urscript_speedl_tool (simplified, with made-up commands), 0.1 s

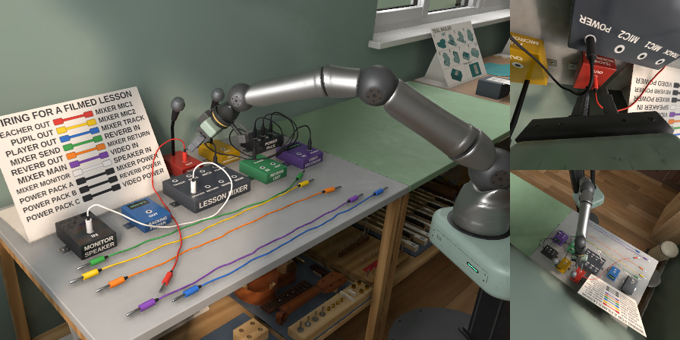R -160 592 1385, -61 75 23, -36 -1 -93, 24. Base. Camera 687, 1 43 90, 100 -3 0

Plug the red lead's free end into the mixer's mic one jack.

speedl(in_tool([-0.002, 0.000, -0.023, 0.00, 0.00, 0.00]), a=5)
rq_move(200)
set_base([0.000, 0.000, 0.00])
